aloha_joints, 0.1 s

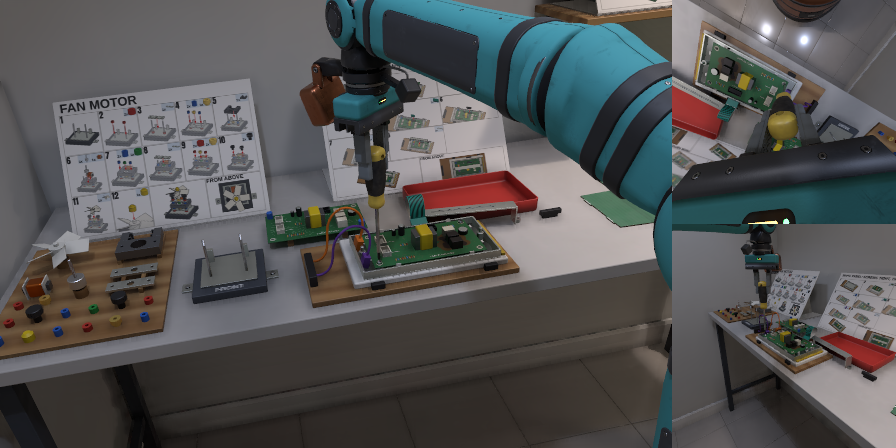R joints -29 -2 89 -1 94 -25, 561 277 223, -1 -2 -100, -81 59 0, 31. Camera -210 266 566, 86 9 -50, 5 -100 -8
[-0.511, -0.028, 1.547, -0.012, 1.642, -0.430, 0.28]

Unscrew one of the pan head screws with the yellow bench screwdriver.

[-0.502, -0.025, 1.542, 0.002, 1.648, 0.164, 0.00]
